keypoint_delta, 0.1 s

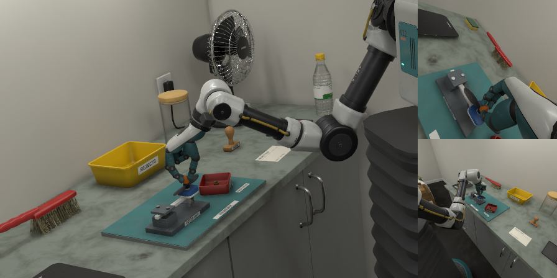R -148 634 1637, 0 100 -1, -100 0 9, 6, tips 14 35 123, 23 56 125, 5 58 124, -10 41 57, -22 41 51. Base. Camera 742, -4 31 95, 99 14 0

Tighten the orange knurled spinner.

R500501499491500495509500511t505519492i498490496m500489495r499502499l500500500 B500500500
